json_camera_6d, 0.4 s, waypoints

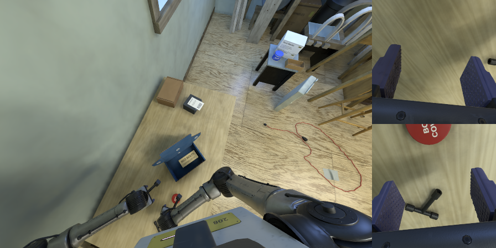R -84 508 722, 0 36 93, 95 28 -11, 79. L -219 405 708, 0 36 93, 55 78 -30, 72. Base. Camera 945, 0 -36 -93
{"right": {"position": [-0.084, 0.508, 0.722], "rotation": [0.302, -0.890, 0.342, 0.953, 0.282, -0.110], "gripper": 0.079}, "left": {"position": [-0.219, 0.405, 0.708], "rotation": [0.832, -0.518, 0.197, 0.555, 0.776, -0.301], "gripper": 0.072}, "base": [0.000, 0.000, 0.000]}

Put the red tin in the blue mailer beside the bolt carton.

{"right": {"position": [-0.084, 0.510, 0.722], "rotation": [0.302, -0.890, 0.342, 0.953, 0.282, -0.110], "gripper": 0.082}, "left": {"position": [-0.218, 0.404, 0.709], "rotation": [0.832, -0.518, 0.197, 0.554, 0.776, -0.301], "gripper": 0.072}, "base": [0.000, 0.000, 0.000]}
